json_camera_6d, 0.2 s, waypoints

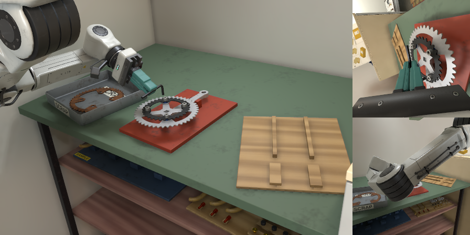R -72 -80 1106, 71 65 -27, -34 65 68, 5. Base. Camera 575, -9 -87 -48
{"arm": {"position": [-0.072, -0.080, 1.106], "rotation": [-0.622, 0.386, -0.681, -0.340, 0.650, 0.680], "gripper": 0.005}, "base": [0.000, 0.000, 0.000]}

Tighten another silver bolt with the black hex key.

{"arm": {"position": [-0.067, -0.080, 1.110], "rotation": [-0.594, 0.395, -0.701, -0.350, 0.658, 0.667], "gripper": 0.000}, "base": [0.000, 0.000, 0.000]}
